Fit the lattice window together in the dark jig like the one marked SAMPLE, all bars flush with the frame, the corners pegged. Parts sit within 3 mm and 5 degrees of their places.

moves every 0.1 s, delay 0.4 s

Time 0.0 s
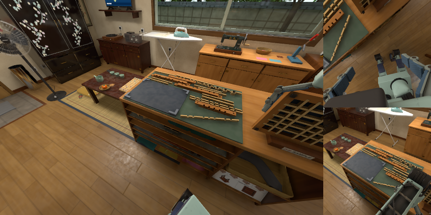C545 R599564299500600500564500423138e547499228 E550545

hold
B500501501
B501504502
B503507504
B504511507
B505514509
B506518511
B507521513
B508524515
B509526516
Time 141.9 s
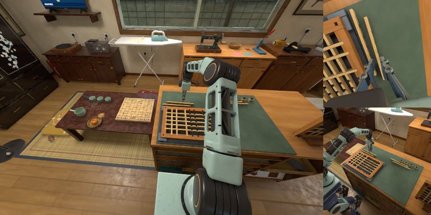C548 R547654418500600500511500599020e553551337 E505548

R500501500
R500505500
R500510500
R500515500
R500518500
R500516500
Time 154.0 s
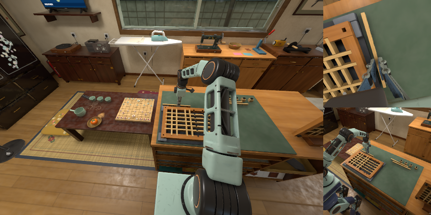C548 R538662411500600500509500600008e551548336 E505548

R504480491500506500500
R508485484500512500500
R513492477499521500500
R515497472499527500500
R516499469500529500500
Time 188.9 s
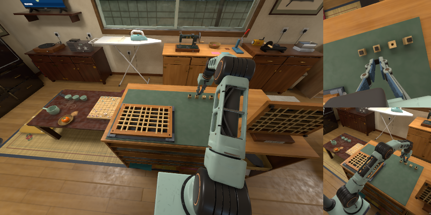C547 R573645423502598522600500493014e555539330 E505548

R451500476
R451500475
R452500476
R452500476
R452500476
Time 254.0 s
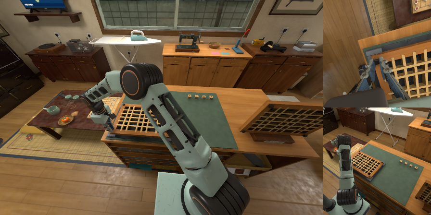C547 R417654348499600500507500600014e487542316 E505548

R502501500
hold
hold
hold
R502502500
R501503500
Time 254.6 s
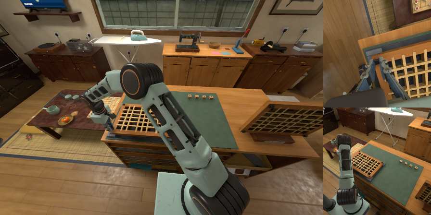C548 R418654347499600500507500600014e488541316 E505548

R501505500
R501507501
R501508500
R500510500
R501511500
R501512499500500499500
R502510500
R502509500
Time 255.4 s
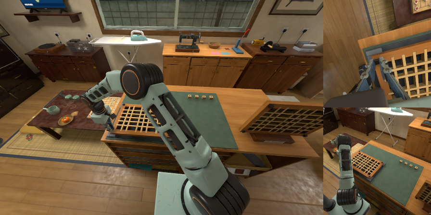C547 R417655348499600500507500600014e487542317 E505548

R501509501
R501509500
hold
hold
R501509500
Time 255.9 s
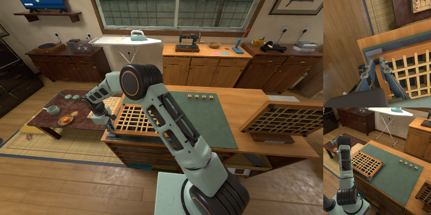C547 R417656347499600500507500600014e487542317 E505548

R501511500
R501513500
hold
R501509500
R501504500
R501502500
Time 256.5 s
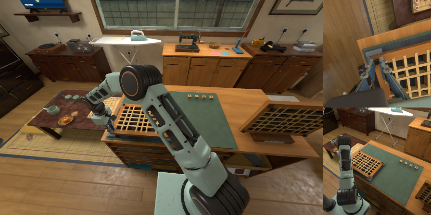C547 R417657348499600501507500600014e486543317 E505548

hold
hold
R501502500500500499540
hold
hold
hold
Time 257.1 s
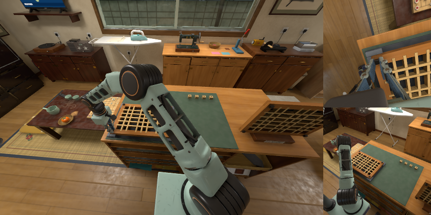C547 R418657347499600500507500600014e487542316 E505548

hold
hold
hold
hold
hold
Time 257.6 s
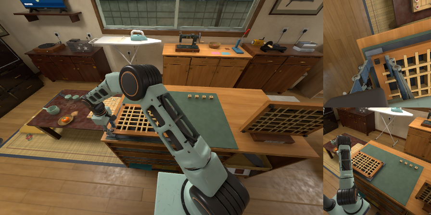C548 R418657347500600500507500600054e487542316 E505548

R500499500
R500496500
R500490500
R500486500e506495501
R500483500e507494500
R503479500e508489497
R507472498e511483494
R518470496
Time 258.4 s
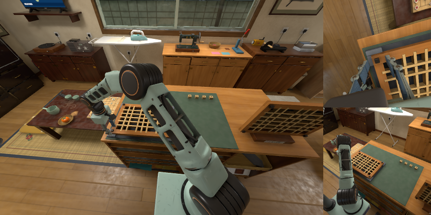C547 R418653347500600501507499600054e488541316 E505548

R532475493
R542479491
R547483490
R548486490
R548487489
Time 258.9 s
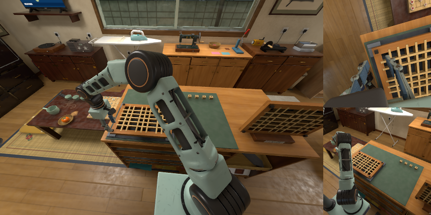C548 R428639345500600501507499600054e497529312 E505548

R548486490
R548486490
R546487490
R543488490
R535490492
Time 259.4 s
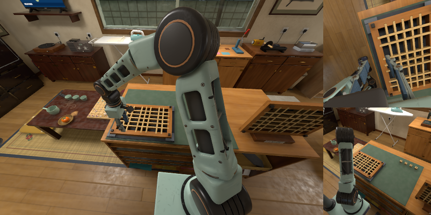C548 R452631340499600501507499600054e516513302 E505548

R525493495
R514496497
R506498499
hold
hold
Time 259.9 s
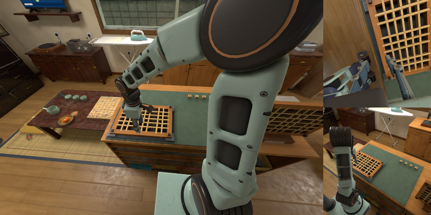C547 R473625335499600501507499600054e527504288 E505548

hold
hold
hold
hold
hold
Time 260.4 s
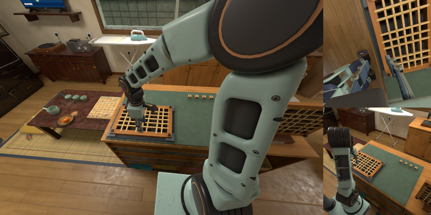C548 R474625335500600500507500600054e528504287 E505548

hold
hold
hold
hold
hold
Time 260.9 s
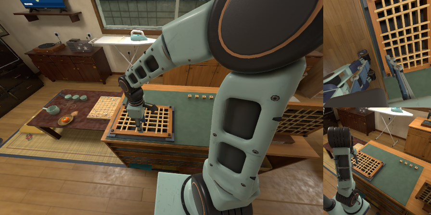C548 R474625335500600500507500600054e528504287 E505548

hold
hold
hold
hold
hold
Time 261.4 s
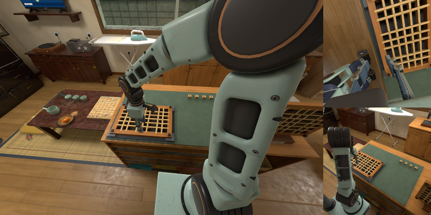C548 R474625335500600500507500600054e528504287 E505548

done
